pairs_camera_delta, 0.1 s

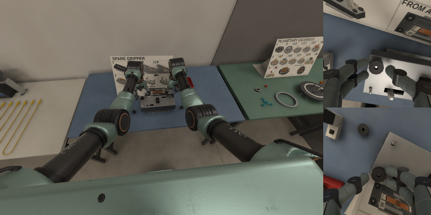R 77 -96 809, 0 54 84, -83 47 -31, 26, tips 0 -22 145, 12 22 147, -12 21 147. L -133 -76 797, 0 55 84, 97 -21 14, 27, tips 0 22 145, 12 -22 147, -12 -21 146. Base. Camera 1530, 0 -54 -84

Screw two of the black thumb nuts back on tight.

R: position x=-1 y=+2 z=+5 rotation rx=-0.1 ry=-15.8 rz=-24.3 grip=+1 thumb thumb_x=+0 thumb_y=+0 thumb_z=+0 index index_x=+0 index_y=+0 index_z=+0 middle middle_x=+0 middle_y=+0 middle_z=+0 | L: position x=+0 y=+2 z=+5 rotation rx=-0.1 ry=-15.8 rz=-24.3 grip=-1 thumb thumb_x=+0 thumb_y=+0 thumb_z=+1 index index_x=+0 index_y=+0 index_z=+0 middle middle_x=+0 middle_y=+1 middle_z=+0 | base forward=+0 left=+0 turn_left=+0.0
